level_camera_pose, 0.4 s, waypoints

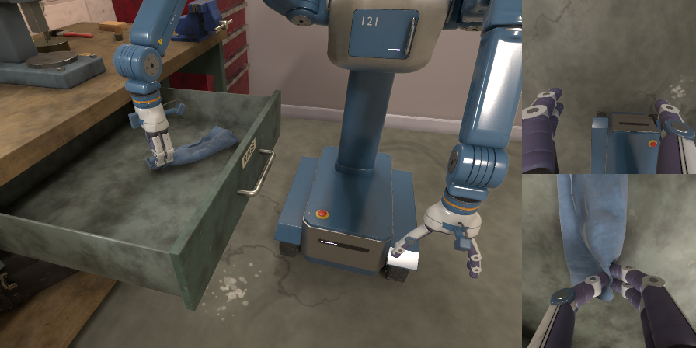R -260 423 650, -2 100 0, 62 1 -79, 0, tips 0 -8 144, 12 7 146, -12 7 146. L 352 546 427, -2 100 -5, -96 -1 30, 126, tips 0 75 145, 12 -74 147, -12 -74 147. Camera 1085, -2 59 81, 100 3 0
R435606413498600500562501421000t500500500i500500500m500500500 L588637357498600495404499530126t500500500i500500500m500500500

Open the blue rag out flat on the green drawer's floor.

R436609411499600501562501421000t500507497i500495498m500494498
